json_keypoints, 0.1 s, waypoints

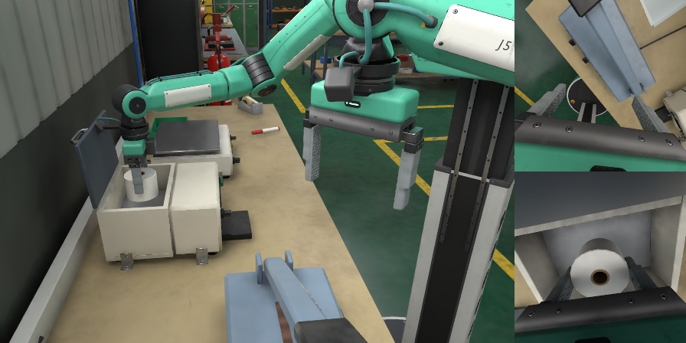R 456 -656 159, 0 0 -100, -71 -70 0, 79. L 578 -22 400, 0 0 -100, 0 -100 0, 110. Camera 1009 174 634, -70 -57 -43, -63 78 -1
{"right": {"points": [455.8, -655.9, 279.4, 491.5, -621.3, 159.4, 421.0, -691.3, 159.3]}, "left": {"points": [577.9, -21.8, 520.3, 577.7, -86.6, 400.2, 577.6, 43.4, 400.4]}}

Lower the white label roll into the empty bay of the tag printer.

{"right": {"points": [456.1, -655.1, 228.0, 488.1, -624.3, 108.0, 425.5, -687.3, 108.0]}, "left": {"points": [577.5, -21.8, 520.1, 577.3, -86.8, 400.1, 577.4, 43.2, 400.1]}}
